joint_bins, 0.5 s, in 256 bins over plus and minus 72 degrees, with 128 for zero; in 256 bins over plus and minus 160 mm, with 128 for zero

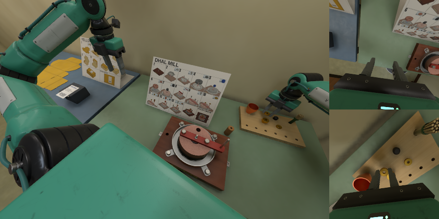R joints 89 26 -96 60 -88 83 -126, 762 -225 69, 1 0 -100, -35 -94 0, 24. L joints 135 89 -103 123 109 -116 48, 368 460 301, 0 0 -100, 17 -99 0, 53. Torso joints 566. Base. Camera 120 44 552, 53 36 -76, 56 -83 0

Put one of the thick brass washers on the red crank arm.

134 136 130 168 129 133 167 0 128 128 128 128 128 128 128 124 128 128 128 128
